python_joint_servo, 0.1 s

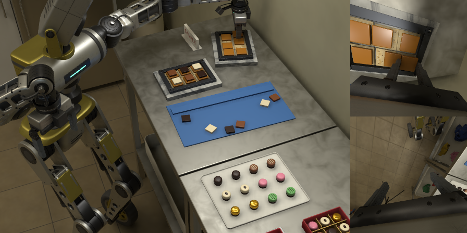R joints 149 60 -110 105 127 -113 48, 329 -289 315, 0 0 -100, 0 100 0, 110. L joints 62 86 -59 47 80 -90 -2, 281 737 50, -7 9 -99, -61 78 11, 40. Torso joints 398. Base. Camera 1203 -876 1329, -45 57 -69, 81 59 -4
right.servo_j([2.595, 1.047, -1.914, 1.833, 2.209, -1.974, 0.831])
right.gripper.move(0.110)
left.servo_j([1.080, 1.504, -1.029, 0.814, 1.401, -1.579, -0.036])
left.gripper.move(0.040)
torso.move(0.398)
base.move(0.000, 0.000, 0.000)

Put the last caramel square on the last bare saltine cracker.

left.servo_j([1.078, 1.496, -1.030, 0.815, 1.394, -1.581, -0.029])
left.gripper.move(0.037)
